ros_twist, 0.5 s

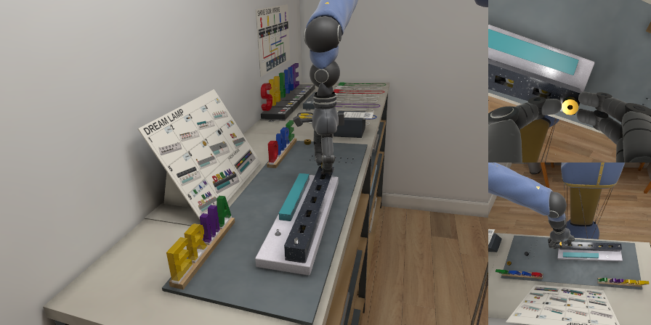R 566 -164 937, 0 0 -100, 29 -96 0, 25, tips 0 -24 158, 15 23 160, -15 23 160. Base. Camera 372 836 1392, 37 -84 -39, -92 -37 -9

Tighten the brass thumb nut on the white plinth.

twist: {linear: {x: -0.003, y: -0.002, z: 0.000}, angular: {x: 0.00, y: 0.00, z: 1.65}}
gripper: {position: 0.015}
thumb: {thumb_x: 0.000, thumb_y: 0.010, thumb_z: 0.000}
index: {index_x: 0.000, index_y: -0.010, index_z: -0.001}
middle: {middle_x: 0.000, middle_y: -0.009, middle_z: 0.000}
cmd_vel: {linear: {x: 0.000, y: 0.000}, angular: {z: 0.000}}
